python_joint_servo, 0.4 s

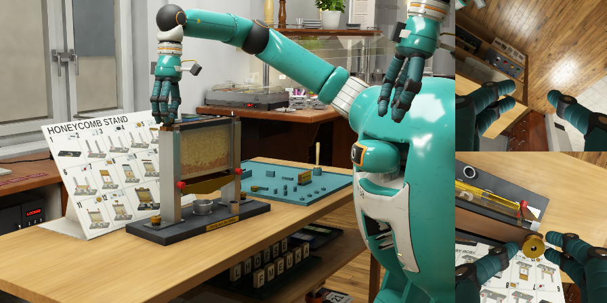R joints 132 67 -108 71 -55 88 158, 555 -281 288, 10 10 -99, 67 73 14, 31, tips 0 -24 145, 12 25 147, -12 23 147. L joints 113 97 -55 109 -63 106 110, 376 324 365, 26 -10 -96, 44 90 3, 38, tips 0 28 146, 12 -27 146, -12 -27 147. Torso joints 468. Base. Camera 1004 1061 480, -41 -89 -19, -91 41 0
right.servo_j([2.309, 1.172, -1.885, 1.240, -0.968, 1.529, 2.764])
right.gripper.move(0.031)
right.move_thumb(0.000, -0.024, 0.145)
right.move_index(0.012, 0.025, 0.147)
right.move_middle(-0.012, 0.023, 0.147)
left.servo_j([1.973, 1.699, -0.964, 1.898, -1.092, 1.848, 1.921])
left.gripper.move(0.038)
left.move_thumb(0.000, 0.028, 0.146)
left.move_index(0.012, -0.027, 0.146)
left.move_middle(-0.012, -0.027, 0.147)
torso.move(0.468)
base.move(0.000, 0.000, 0.000)

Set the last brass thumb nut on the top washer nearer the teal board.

right.servo_j([2.330, 1.167, -1.877, 1.203, -0.962, 1.573, 2.751])
right.gripper.move(0.030)
right.move_index(0.012, 0.024, 0.147)
